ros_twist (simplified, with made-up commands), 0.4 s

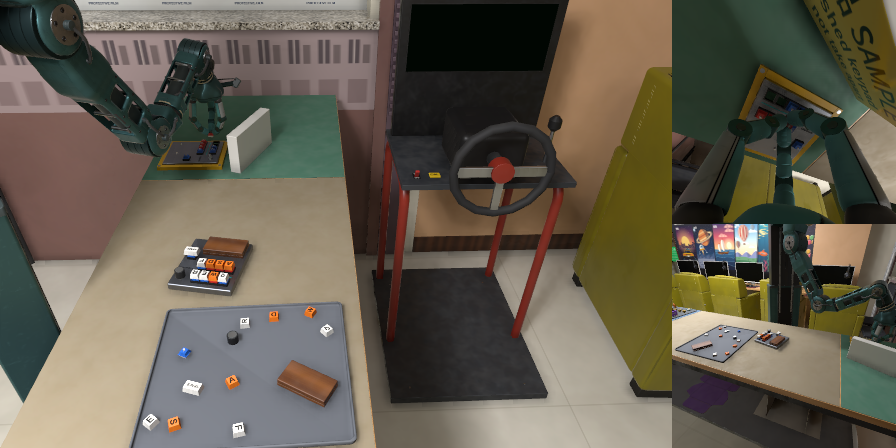R 474 307 876, -1 -1 -100, -60 -80 2, 4, tips 0 -5 151, 11 7 152, -12 7 152. Base. Camera -61 -949 1495, 50 64 -58, 79 -62 1

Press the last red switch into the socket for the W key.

twist: {linear: {x: 0.017, y: 0.013, z: -0.060}, angular: {x: 0.00, y: 0.00, z: 0.00}}
gripper: {position: 0.000}
thumb: {thumb_x: 0.000, thumb_y: -0.006, thumb_z: 0.000}
index: {index_x: 0.002, index_y: 0.002, index_z: 0.002}
middle: {middle_x: -0.002, middle_y: 0.005, middle_z: 0.002}
cmd_vel: {linear: {x: 0.000, y: 0.000}, angular: {z: 0.000}}
